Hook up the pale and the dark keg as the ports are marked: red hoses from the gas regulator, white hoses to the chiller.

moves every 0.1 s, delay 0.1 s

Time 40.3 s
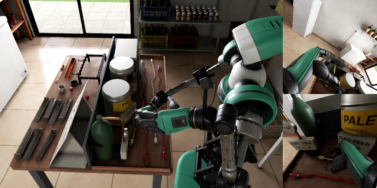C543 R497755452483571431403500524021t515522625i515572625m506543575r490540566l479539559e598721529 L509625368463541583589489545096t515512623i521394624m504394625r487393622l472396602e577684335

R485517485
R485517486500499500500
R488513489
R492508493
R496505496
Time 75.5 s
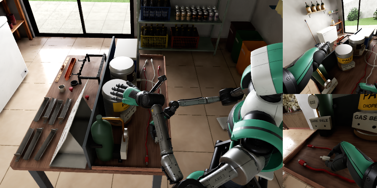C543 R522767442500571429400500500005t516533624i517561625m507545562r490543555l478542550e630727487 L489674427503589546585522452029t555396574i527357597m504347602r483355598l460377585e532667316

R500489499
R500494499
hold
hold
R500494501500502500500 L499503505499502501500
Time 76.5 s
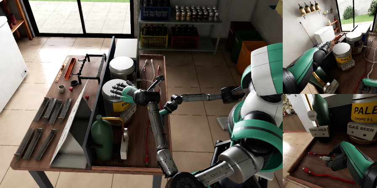C543 R522754443492569428401502512005t515533624i516561626m507545563r490543555l478542550e633726489 L487680434503592539579522443029t555396574i527357597m504347602r483355598l460377585e528668324

R501466508496518497500t502515495i502485495 L488529538489515507500
R502469508496518497500t502517495i503483494 L488530538489515507500
R502473507496518497500t503519494i503481493 L487530538489515507500
R503477507496518497500t503520493i504479492e505505491 L487530538490514507500
R503482508496518497500t503522492i504477491e505506489 L488528536491512506500
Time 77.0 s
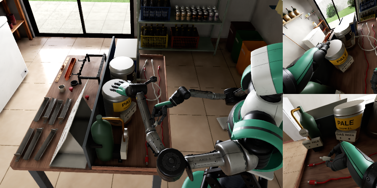C543 R521737447472566430410508543005t514533624i515561626m507545563r490543555l478542550e637728487 L481696453501598519558515420029t555396574i527357597m504347602r483355598l460377585e523671347

R504485508496518497500t503519494i503480493e504507487 L489525532493510505500
R503489508496519497500t503521492i502479491 L491523523496506504500
R502491508496519497500t504519494i503481493 L493523514
R501494507496518497500t504521493i504479492 L495522506
R500497507497518497500t504522492i504478491 L497521503
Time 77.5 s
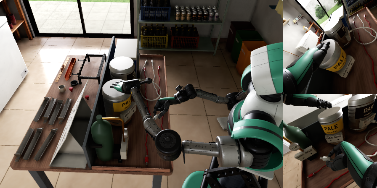C543 R522730452452563438430516570005t513533624i515561626m507545563r490543555l478542550e639732479 L476710467496600509544509411029t555396574i527357597m504347602r483355598l460377585e524673365

R498501508497519497500 L499520502
R496503508496519497500t504519493i502480492e494505481 L500520501e501505500
R494507508496518497500t505522492i504478491e492502489 L500523500m500502503r500501501
R492510508496518496500t504519494i503481493e489500496 L499524501m500503504
R490512509496518496500t504512496i502487496e487499499 L499522501i501502503m500506508r500504504
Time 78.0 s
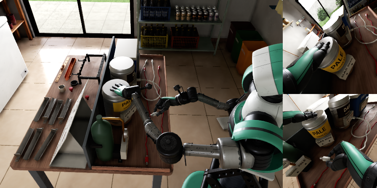C543 R521730456437562453458524588005t513533624i515561626m507545563r490543555l478542550e636734470 L475717468492599513544515412033t555396574i526354593m504342596r482352594l460377585e524677365

R489513509496518497500t504510497i501490497e485498500 Lr500505506
R489514509496519497500e484497500 Lm501509511
R489514510496519496500e482496500 Li502505507m501509512r500507509
R489513509496518496500t502511497e481495499 Li502506507m501510513r501508509
R489513509496518496500e480494499 Li502507508m501512515r500507508
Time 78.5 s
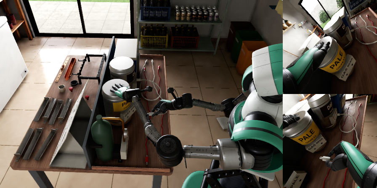C543 R517736461427562472491531595005t514533624i516561626m507545563r490543555l478542550e629733470 L475718469491598516544519412035t555396574i526352591m504340594r482351592l460377585e524678363

R489513509496519496500e479493499 Li502507509m501513515r500508509
R489513509495519497500e478493498 Li502508509m501514516r500507508
R489513508496518497500t503511497i501488496e479494492 Li502509510m501515516
R489512509496518496500t503510497i501489496 Li502508509m501515516r501507508
R489512509496519496500t504511497i502488496 Li502510510m501516517r501507508
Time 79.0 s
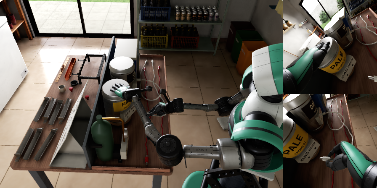C543 R512742466424565493524537590005t514533624i516561626m507545563r490543555l478542550e618730469 L475718469490598517544520412033t555396574i526354594m504342596r482353594l460377585e524678364

R489513508496519497500i502489497 L501519498i502510510r501507509
R489513508496518497500e478490490 Li502510511m501516516r501508509
R489512508496518497500t503511497e476487497 Li502509510m501517517r501509510
R490511508496517497500t503513496i502487495e476485500 Li502510510m502518517
R490510507496514497500t502515495i502484494e479485501 Li502510510m502518517
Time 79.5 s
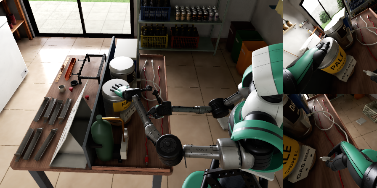C543 R508748471429569514554541574005t514533624i516561626m507545563r490543555l478542550e607725463 L475717469490598517544520413032t555396574i526356596m504344598r482354596l460377585e524678364

R489506507498509498500t502513496i501486495e483487503 Li502510510r501509509
R489503507499504499500t503515496i502485495e487490504
R492502506499501499500t503513496i502487496e492493505 Lm501518517
R495501504t503511497i502489497e496495505
R497501502e498497503 Lm501518517
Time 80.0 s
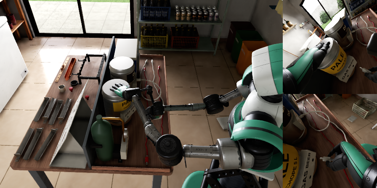C543 R504751474433571522565542564005t513533624i516561626m507545563r490543555l478542550e599719464 L475717470490598518544520413030t555396574i527357597m504345600r482355598l460377585e524678364

Re499499501 Lm502519518
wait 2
Lm501520518
Lr501507507
R496502502 Lm501520519
R496502503 Lm502521519
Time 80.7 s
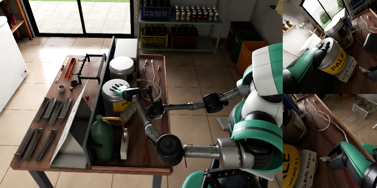C543 R504751474433571521565542564005t513533624i516561626m507545563r490543555l478542550e599719465 L475717469490598518544521413030t555396574i527357597m504346601r482356598l460377585e524678363

Li502508508
R498502502 Lm502520518
Lm501520518r501506506
hold
R494502502 Li502507508m501521518
R489502503500499500500e493494503
R485502505500498499500e490490507 Li502507507r501505506
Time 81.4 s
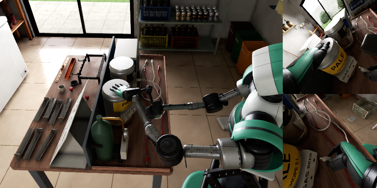C543 R503751475433571521565542564005t513533624i516561626m507545563r490543555l478542550e598718465 L475717469490598518544521413030t555396574i527357598m504346601r483356598l460377585e524678363

R484503507500498499500e489488509 Li501509509m501522519
R485502507e490487507
R489501506499499500500e493490506 Li502506506r500505505
R493501505e496494504
Lm501522519
